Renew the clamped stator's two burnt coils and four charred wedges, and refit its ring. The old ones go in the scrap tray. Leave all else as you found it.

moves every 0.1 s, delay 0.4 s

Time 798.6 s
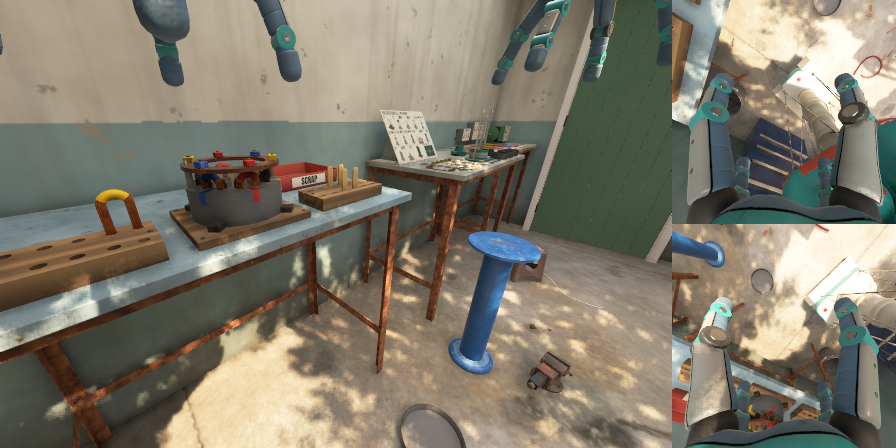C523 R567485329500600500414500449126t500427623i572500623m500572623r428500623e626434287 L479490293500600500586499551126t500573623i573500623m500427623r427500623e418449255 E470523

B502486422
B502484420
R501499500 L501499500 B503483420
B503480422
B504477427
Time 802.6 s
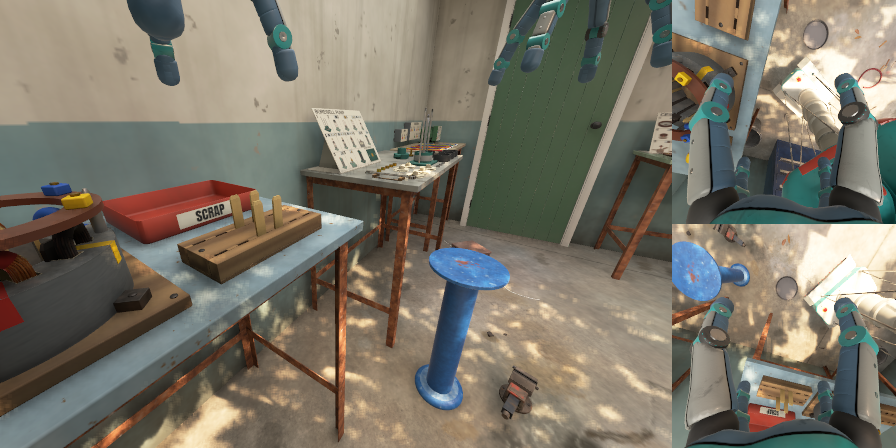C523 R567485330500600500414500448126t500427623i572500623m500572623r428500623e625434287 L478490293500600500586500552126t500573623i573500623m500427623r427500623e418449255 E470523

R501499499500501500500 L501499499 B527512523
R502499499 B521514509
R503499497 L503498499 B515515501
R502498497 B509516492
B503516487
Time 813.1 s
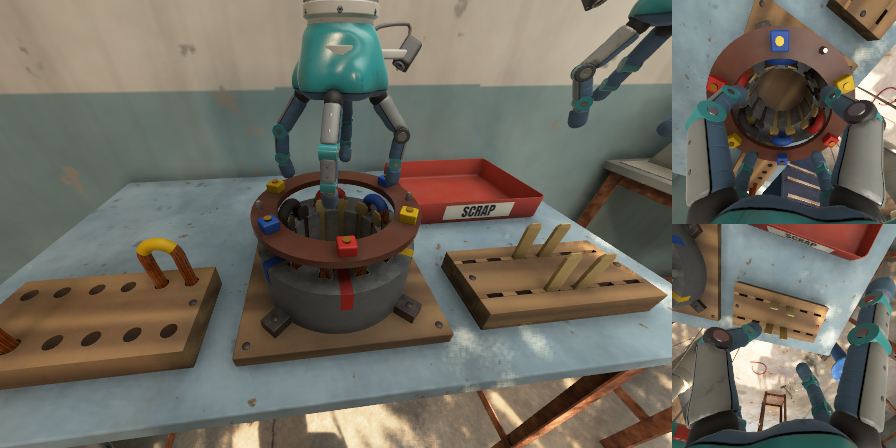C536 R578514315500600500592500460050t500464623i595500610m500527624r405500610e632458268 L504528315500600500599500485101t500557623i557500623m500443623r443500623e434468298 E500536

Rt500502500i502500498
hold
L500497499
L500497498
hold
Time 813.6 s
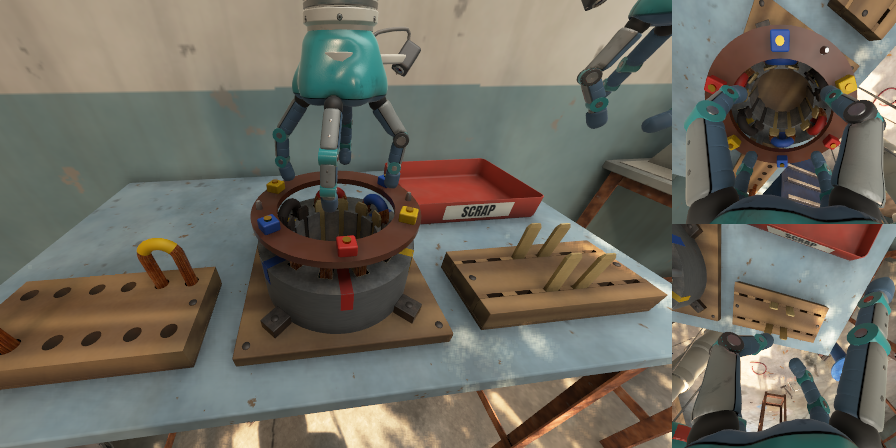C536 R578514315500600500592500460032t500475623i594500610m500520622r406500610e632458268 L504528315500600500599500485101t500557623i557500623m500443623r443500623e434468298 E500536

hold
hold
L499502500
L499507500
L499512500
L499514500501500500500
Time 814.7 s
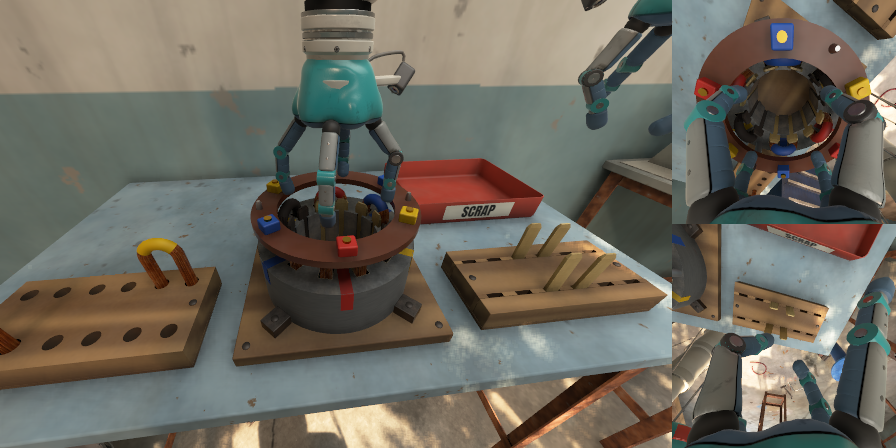C536 R578514315500600500592500460034t500476623i595500610m500524623r406500610e632458268 L503534315500600500599500485101t500557623i558500623m500443623r443500623e434472298 E500536

hold
hold
Lt500507499i507500500m500493500r493500500
Lt500508501i505500501m500495501r495500501
Lt500507501i505500501m500495501r495500501
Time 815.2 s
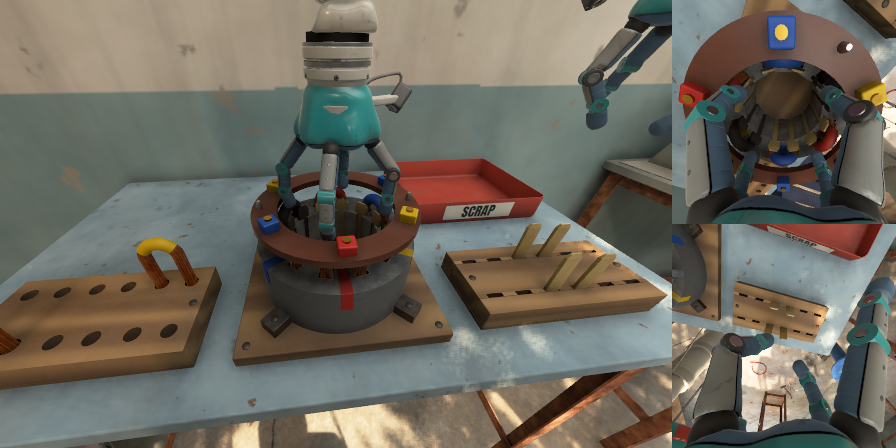C536 R578514315500600500592500460034t500476623i595500610m500524623r406500610e632458268 L503537315500600501599500485101t500557623i558500623m500443623r443500623e434474298 E500536

Lt500507501i505500501m500495501r495500501
Lt500504500i506500500m500494500r494500500
Lt500505499i507500499m500493499r493500499
Lt500509498i510500498m500490498r490500498
Lt500511496i513500496m500486496r486500496
Lt500513495i517500494m500483494r483500494
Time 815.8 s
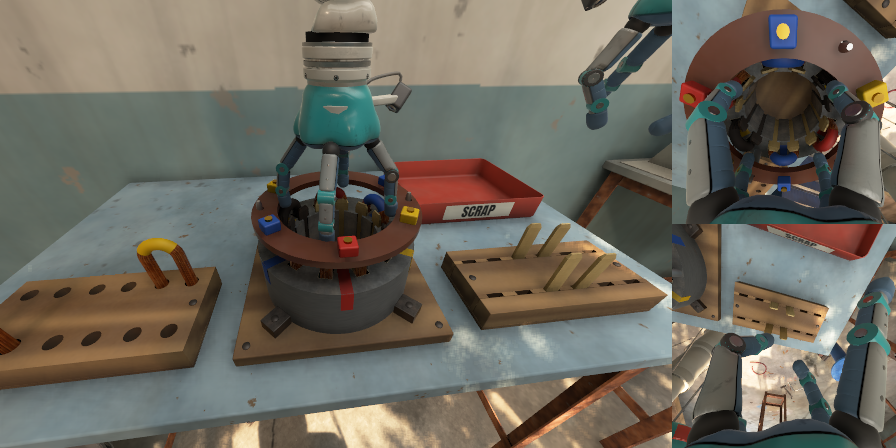C536 R578514315500600500592500460034t500476623i595500610m500524623r406500610e632458268 L503537315500600501599500485114t500564625i564500624m500436625r437500625e434473298 E500536

Lt500518492i523500490m500477490r477500490
Lt500520490i523500489r476500489
hold
Lt500514496i514500495m500485495r484500495
L500498499t500512497i520500491m500477489r479500491
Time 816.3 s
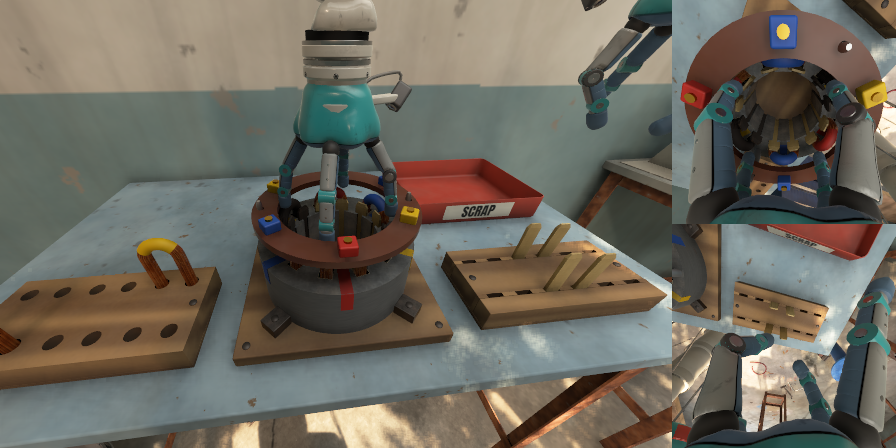C536 R578514315500600500592500460034t500476623i595500610m500524623r406500610e632458268 L503537315500600500599500485115t500564625i564500626m500436626r437500626e434473298 E500536

L500495499t500510498i523500489r476500489
L500490499t500512496r476500489
L500485499t500513495
L500482499t500514494
L499480499
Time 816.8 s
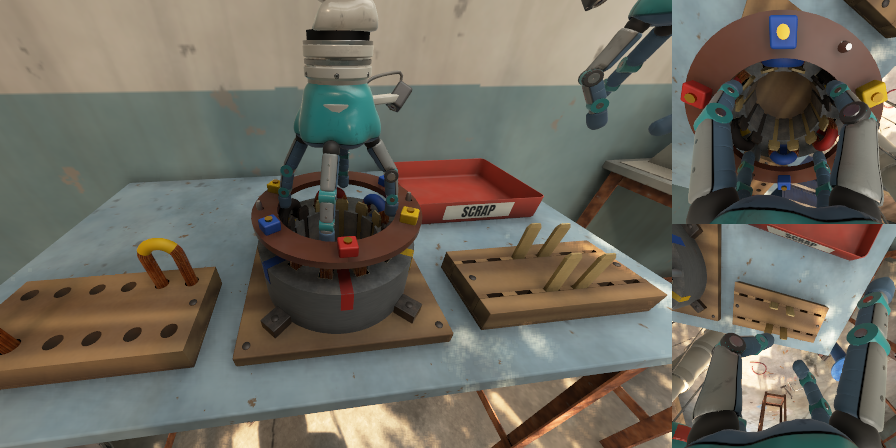C536 R578514315500600500592500460034t500476623i595500610m500524623r406500610e632458268 L503537315500600500599500485115t500564625i564500626m500436626r437500627e434473298 E500536

L496479501
R499499499 L490480503
R494500498 L479485507
R487501497 L469490511
R476503496 L459495514
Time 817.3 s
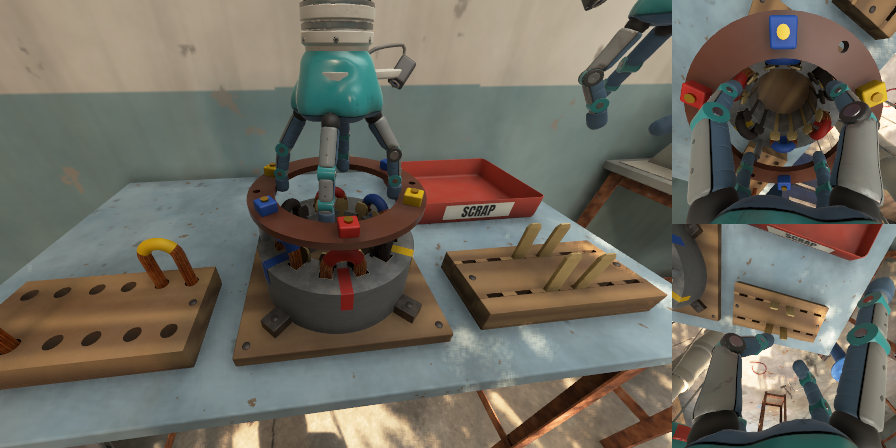C536 R578514315500600500592500460034t500476623i595500610m500524623r406500610e632458268 L503529315500600500599500485115t500564624i564500625m500436626r437500627e433468298 E500536

R465506495 L452499517
R455508493 L448500518
R449509492 L448500519
R447510491 L449500519
R447511491e461507527 L450501518
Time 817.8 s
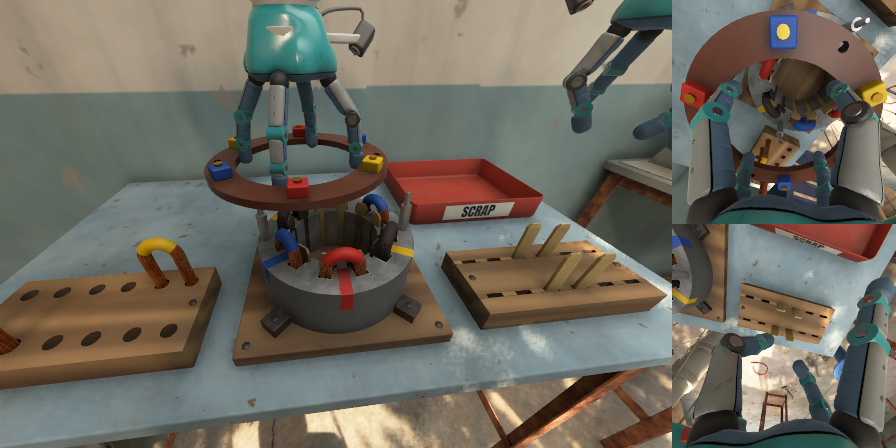C536 R570516314500600500592500460034t500476623i595500610m500524623r406500610e627459274 L487524321500600501599500485115t500564624i564500625m500436626r437500627e417466296 E500536

R446510491e458507525 L451505517500499500500
R447510491e457509522 L453511516
R451514491500500501500 L457520515
R458517493 L463527514
R469520495 L471535510
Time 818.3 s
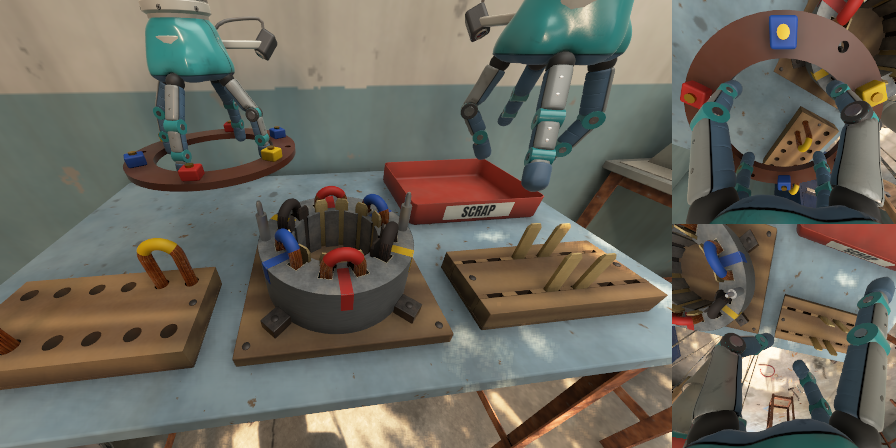C536 R542522310501600500592499460034t500476623i595500610m500524623r406500610e607464289 L459526332500600500599500485115t500564624i564500625m500436626r437500627e398467289 E500536

R479521496 L479542507500500500500
R490518497 L488546504
R497512498 L495547501
R500505499 L499541500
L500534499
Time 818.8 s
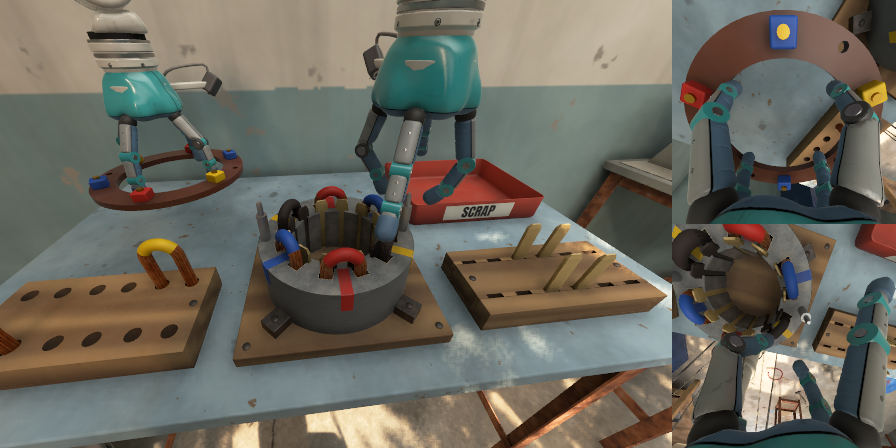C536 R520532307500600499592500460034t500476623i595500610m500524623r406500610e589471295 L439541339500600500599500486115t500564624i564500625m500436626r437500627e392475286 E500536

L501523499
L500514499
L500506499
L500502499
R500499499
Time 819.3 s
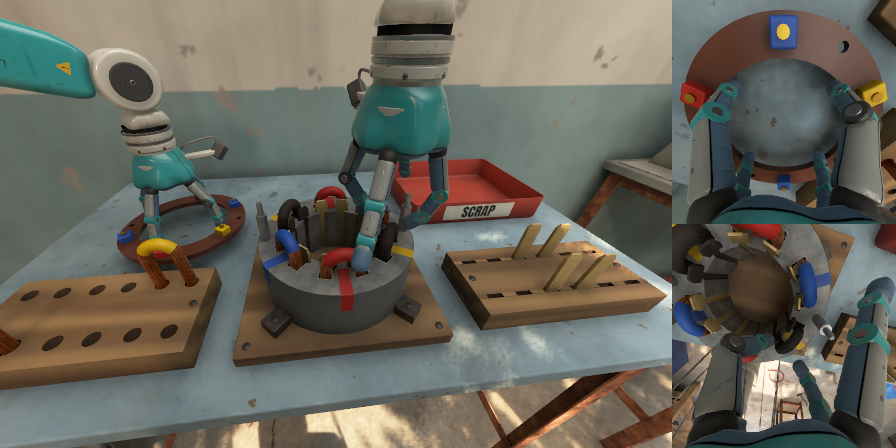C536 R518536307500600500592500460034t500476623i595500610m500524623r406500610e588473295 L436565340500600500599500486115t500564624i564500625m500436626r437500627e396487286 E500536

hold
hold
hold
R503505499t500504500i502500498m500494499
R505510499
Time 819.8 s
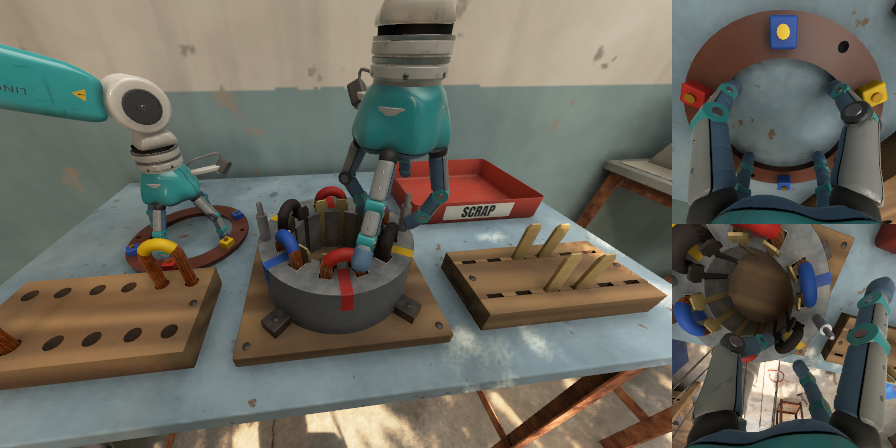C536 R518537307500600500592500460034t500476623i595500610m500524623r406500610e588473295 L436568340500600500599500486115t500564624i564500625m500436626r437500627e396488286 E500536

R504511499t500504500m500494500
R501509499t500504500m500495500
Rt500504500i502500498m500496500
R500500499t500504500m500495500
Rt500504500m500495500
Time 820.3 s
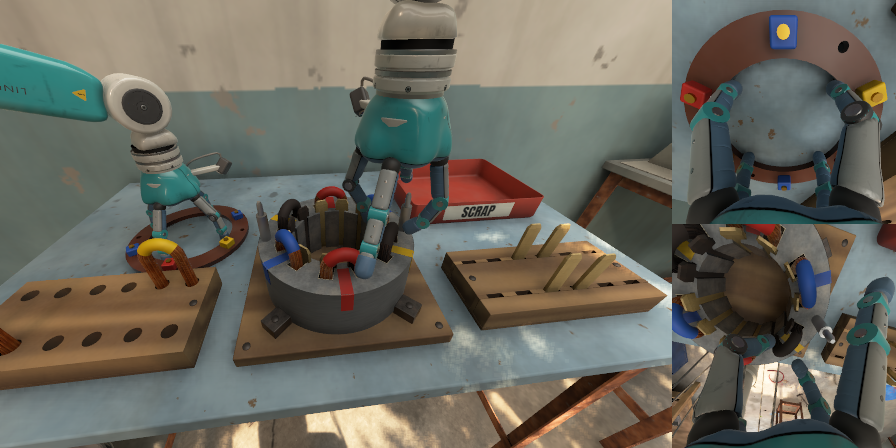C536 R520540307500600500592500460026t500480623i594500610m500519623r406500610e589476295 L436568340500600500599500486115t500564624i564500625m500436626r437500627e396488286 E500536

Rt500504500m500495500
Rt500504500m500495500
Rt500504500m500495500
Rt500502500m500499499
Rt500508495i501500499m500486492r499500499
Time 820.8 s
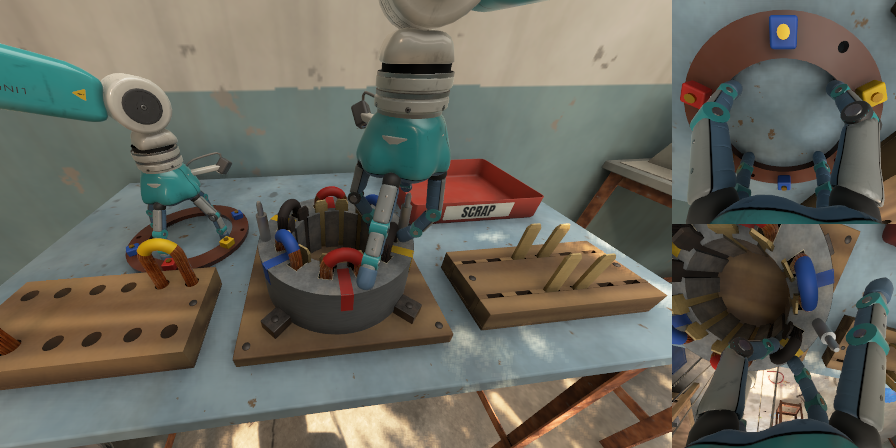C536 R520542307500600500592500460015t500485623i594500611m500513623r406500610e589476295 L436568340500600500599500486115t500564624i564500625m500436626r437500627e396488286 E500536

Rt500517489i499500501m500474481r502500502 Lt500505499i501500498m500497497r495500496
Rt500522484i496500503m500467473r505500504 Lt500497499i494500498m500505497r503500496
Ri495500504m500469474r506500505 Lm500506498
Rt500522485i494500504r506500505 Lt500496499i497500499m500502499r506500498
Ri495500504r505500504 Lt500496500i498500500m500502500
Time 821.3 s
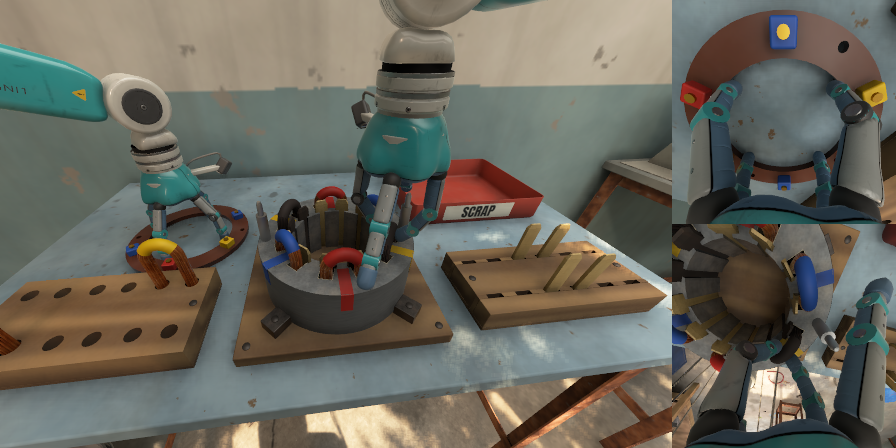C536 R520542307500600500592500460008t500488623i594500611m500510623r406500610e589476295 L436568340500600500599500486115t500564624i564500625m500436626r437500627e396488286 E500536

Rt500521485i495500503 L500496499t500497500r502500500
R499497499i495500503 L500491499t500499500m500501500r502500500
R500493499 L500480499t500485500i474500499m500525499r525500499
R500488499i496500502r501500501 L500470499t500499500i499500500m500501500r500500501
R500477499i496500502 L500460499r496500500
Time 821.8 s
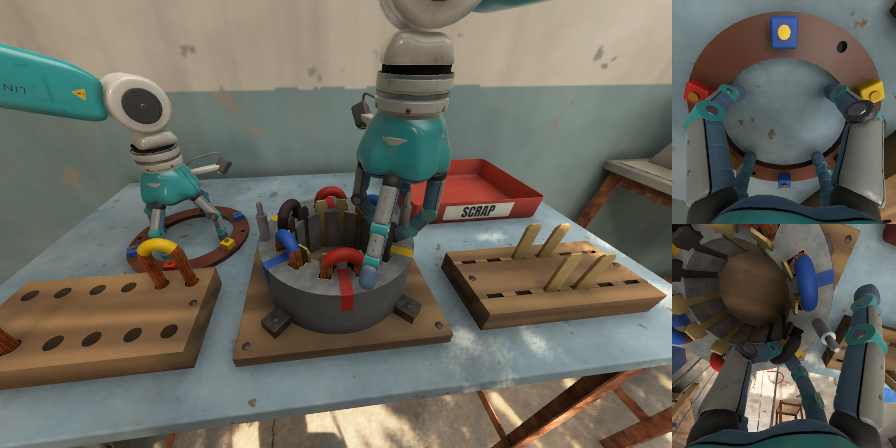C536 R520542307500600500592500460007t500489622i587500616m500509622r413500616e589477295 L436568340500600500599500486106t500560623i559500623m500441623r442500623e396488286 E500536

R500466499 L499454499
R501459499i496500502 L499454498r494500499
R500458499 L500460498
R500464499 L500470499
R500474499i497500501 L500481499i501500500
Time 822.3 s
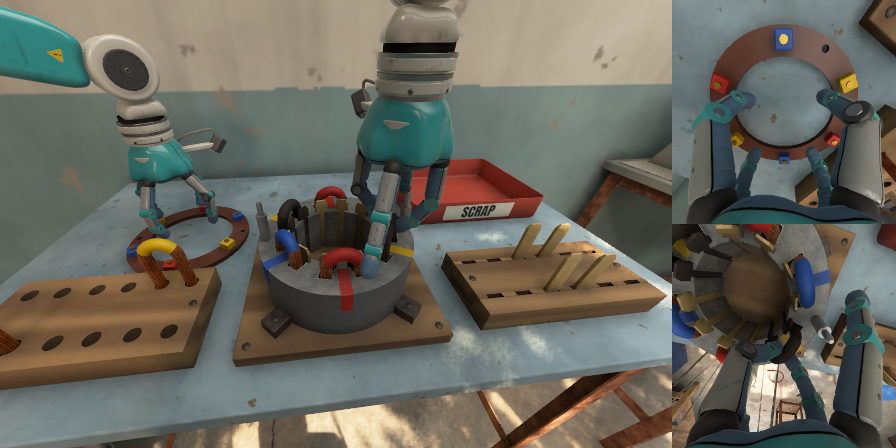C536 R520535307500600500592500460007t500489622i580500620m500509622r415500618e590471295 L436553340500600500599500486097t500556624i553500624m500446624r446500624e392479285 E500536

R500486499 L500491499
L500496500
hold
hold
R500493499 L499497496500502500500
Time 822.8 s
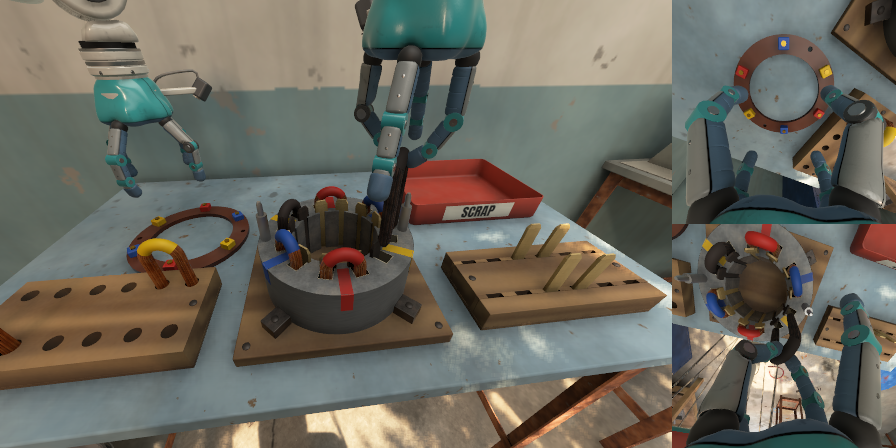C536 R520518307500600500592500460006t500489622i576500622m500509622r415500618e590463295 L436537340500600500599500486101t500558623i557500623m500443623r443500623e390472285 E500536

R501486500 L497495492500505500500
R504479503501502500500 L495492486500508500500
R509477507502503500500 L493489481500511500500
R517480516503505501500 L491488477500515500500
R524486523503507502500 L491489474500517500500
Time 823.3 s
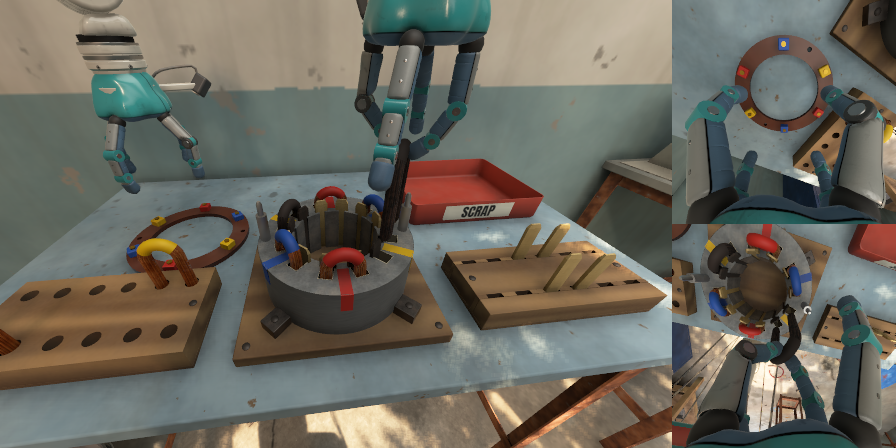C536 R520516307500600500592500460006t500489622i575500622m500509622r415500618e590462295 L436536339500600500599500484101t500558623i557500623m500443623r443500623e389471284 E500536

R531493529504510502500 L491491473500517500500
R534499533505511503500 L490493473500517500500
R536501535506511503500 L490496473499517500500
R536501535506511503500 L490498473499518500500e486492484
R536501535506511503500 L490499473500518500500
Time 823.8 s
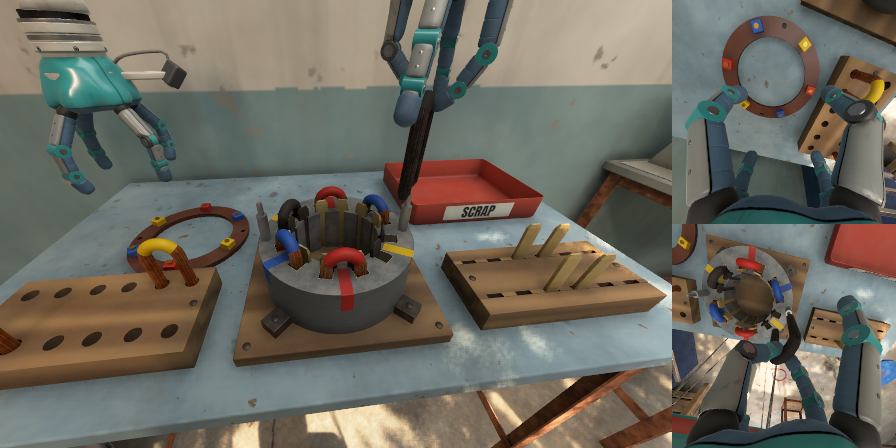C536 R528507316498600504587504452006t500489622i575500622m500509622r415500618e599458292 L432532328500600500591500459101t500558623i557500623m500443623r443500623e380467277 E500536

R536501535506511504500 L490498473500517500500
R536501535505510504500e516503491 L490499473500517500500
R536501535505510504500e512501493 L490499473500517500500
R536501534505511504500 L490499472499517500500
R535502534505511505500 L490498473499517500500
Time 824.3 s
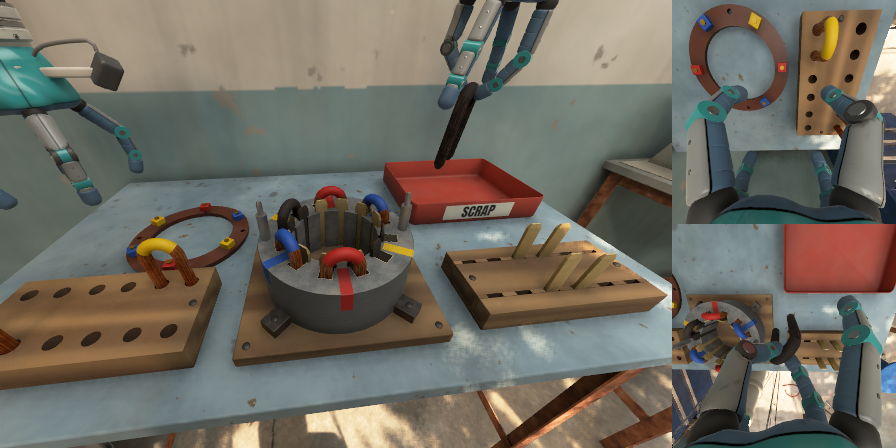C536 R548509335494599515575514435006t500489622i575500622m500509622r415500618e611460286 L426531314500600500573500432101t500558623i557500623m500443623r443500623e371463267 E500536

R535503534505511505500 L490499473500517500500
R533506532505510505500 L490499473500518500500
R528513528505509505500 L490498473500518499500
R524523523504509505500 L490498473500517499500
R519533518504508504500 L491499476500515500500
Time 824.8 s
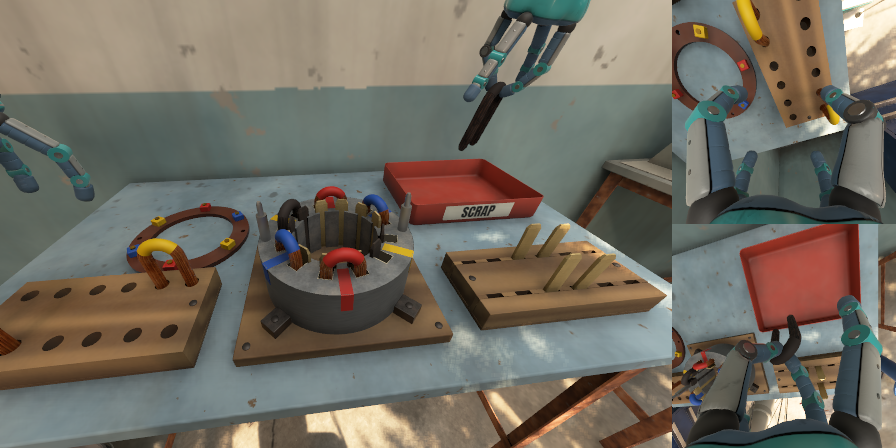C536 R568511355490596525559526423006t500489622i575500622m500509622r415500618e616463284 L421531300500600500547500412101t500558623i557500623m500443623r443500623e364460256 E500536

R516540514504507504500 L493499480500513500500
R512543512503506504500 L495499485499509500500
R511541510503506503500 L497499490499506500500
R508536507502504502500 L498499495
R506528504502503502500
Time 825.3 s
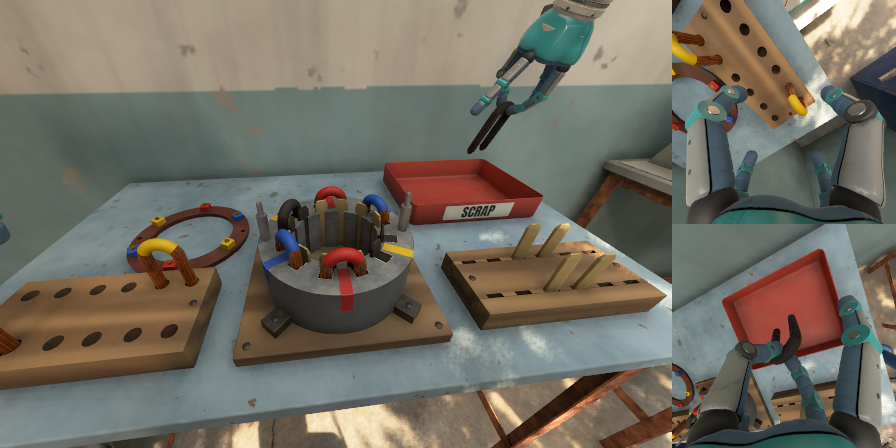C536 R582524369487593534542537417006t500489622i575500622m500509622r415500618e616473284 L416531286500600501517500402101t500558623i557500623m500443623r443500623e360456244 E500536

R502516502
R501508500
hold
R500499499
hold
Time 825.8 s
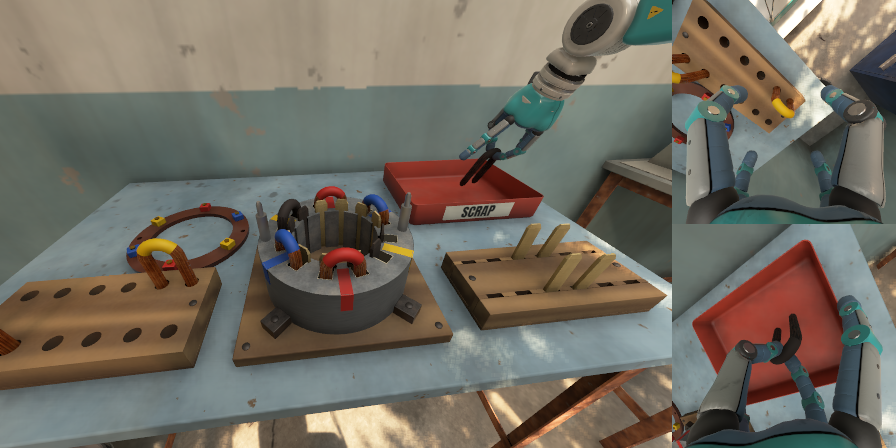C536 R587544374485591539533542415006t500489622i575500622m500509622r415500618e613483284 L414531283500600500510500400101t500558623i557500623m500443623r443500623e359455241 E500536

hold
hold
hold
R500497499
hold
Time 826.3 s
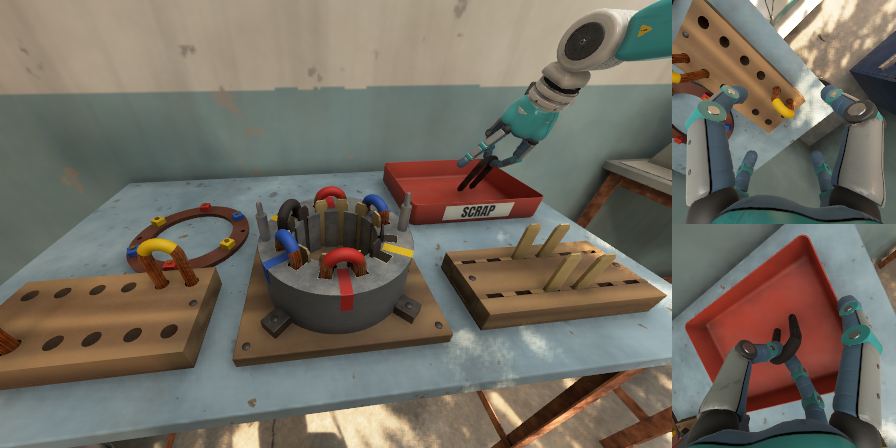C536 R587546374485591539533542416006t500489622i575500622m500509622r415500618e612484285 L414531283500600500510500400101t500558623i557500623m500443623r443500623e359455241 E500536

R500497499
hold
hold
Lt500501500i503500500m500499500r497500500
Lt500505500i511500499m500495500r487500499
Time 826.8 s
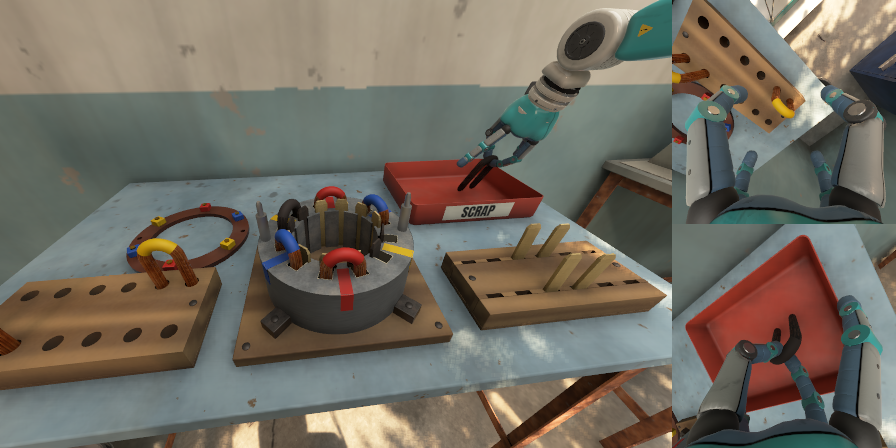C536 R587546374485591539533542416006t500489622i575500622m500509622r415500618e612484284 L414531283500600500510500400101t500558623i557500623m500443623r443500623e359455241 E500536

Lt500510500i524500494m500490500r474500494
Lt500513500i531500489m500487500r472500491
Lt500510500m500489500r476500488
Li516500491r484500490
Li508500494m500498500r490500492
Li506500495
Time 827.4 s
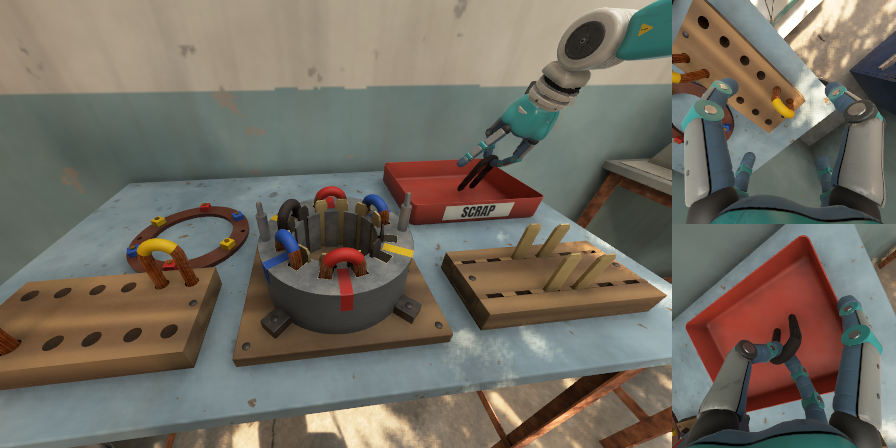C536 R587546374485591539533542416006t500489622i575500622m500509622r415500618e612484285 L414531283500600500510500400120t500567624i578500619m500434624r421500619e359455241 E500536

Lr497500498
Rt500511493m500482489 Lt500492500m500508500
R500497499t500499500m500499500 Lt500488500m500512500
R499494499t500499500m500501500
R499490499t500498500m500503500 Lt500491499m500509499
